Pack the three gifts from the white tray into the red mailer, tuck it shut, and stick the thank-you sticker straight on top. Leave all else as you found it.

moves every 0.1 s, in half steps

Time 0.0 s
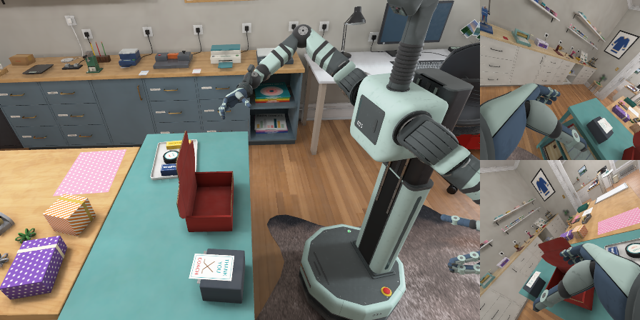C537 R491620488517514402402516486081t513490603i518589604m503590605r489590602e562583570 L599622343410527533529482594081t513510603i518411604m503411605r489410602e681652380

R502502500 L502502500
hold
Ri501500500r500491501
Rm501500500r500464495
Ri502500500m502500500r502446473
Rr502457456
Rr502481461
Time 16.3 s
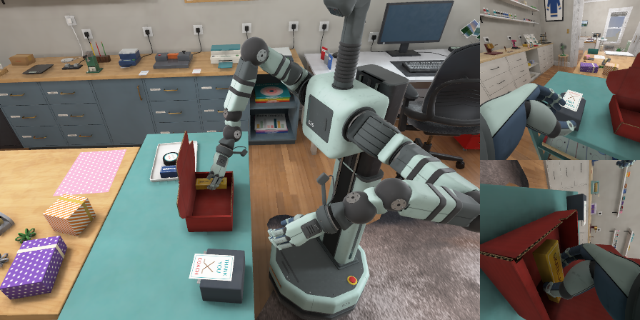C537 R465682456445583500500500400035t512514605i520562606m505562605r492536547e509576497 L519645372451567555575500567032t512483605i518439605m503438605r490438602e628627365

R504556502e468542499
R503540503e471532511
R503526503e478522515
R501514503e490510509
hold
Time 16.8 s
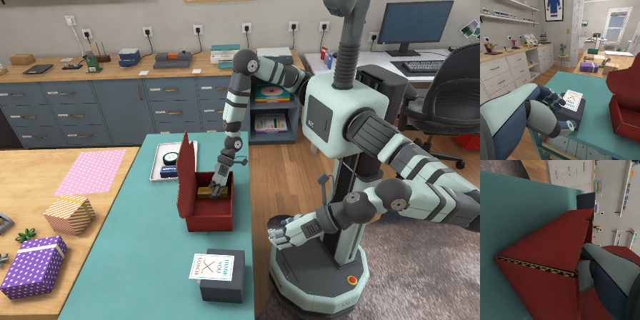C537 R466691457444583500500500400035t512514605i520562606m505562605r492536547e502584499 L519645372451567555575500567032t512483605i518439605m503438605r490438602e628627365

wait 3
R501500503
hold
R502498501
hold
hold
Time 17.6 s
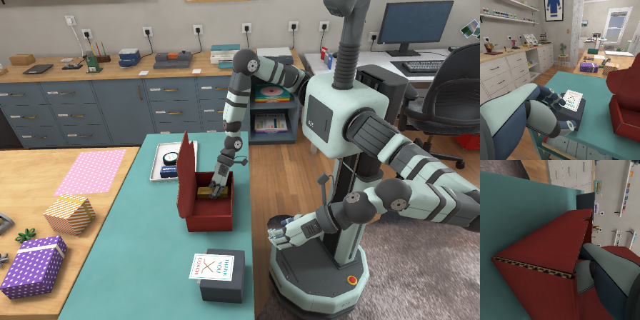C537 R466691456444583500500500400035t512514605i520562606m505562605r492536547e502584499 L519645372451567555575500567032t512483605i518439605m503438605r490438602e628627365

hold
R501504503t500510498i499495499m500495498
R501506503t500504500i500498500m500498500
Rt500499500i500501500m500501500
R501500498
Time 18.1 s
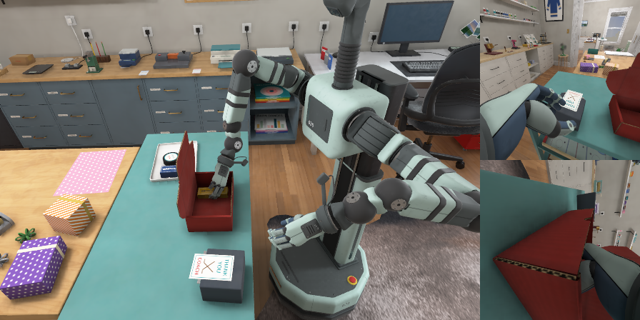C537 R466691456444583500500500400038t512512605i520563606m505563606r492536547e502585499 L519645372451567555575500567032t512483605i518439605m503438605r490438602e628627365

R502490496i500501500m500501500
R501478498t500499500i500501500m500501500
R502460501t500497500i500503500m500503500
R501440503t500493500i500507500m500507500r500499502
R500420509t500493500i500508500m500508500r500498505
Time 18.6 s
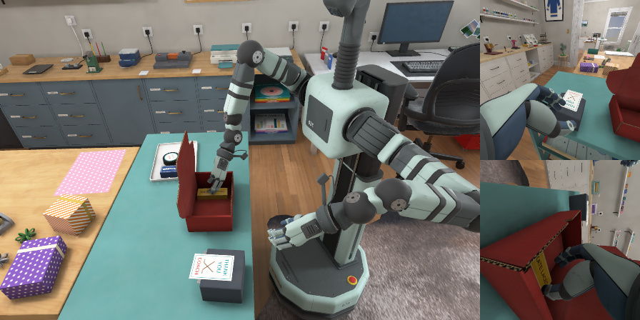C537 R466681455444583500500500400048t512508605i520568606m505568606r492535548e506577500 L519645372451567555575500567032t512483605i518439605m503438605r490438602e628627365

R501412518t500496500r500498505
R501426546r500499505
R500450579500498500500r500500504
R497474597r500500503
R494488602500498500500
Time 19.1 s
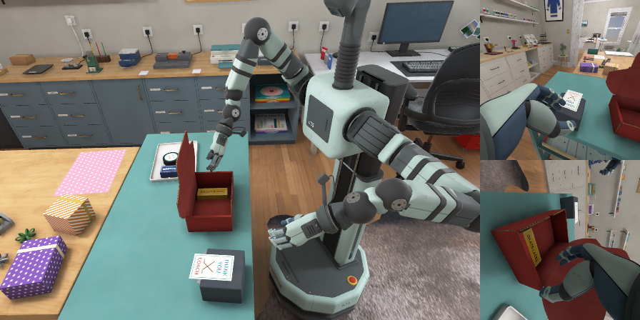C537 R465666472444583500501500400054t512505605i520572606m505572606r492534555e513564515 L519645372451567555575500567032t512483605i518439605m503438605r490438602e628627365

R487496604500498500500r500500501
R477500601500496500500
R463502595
R450506589500498500500
R436512577500498500500t500501500
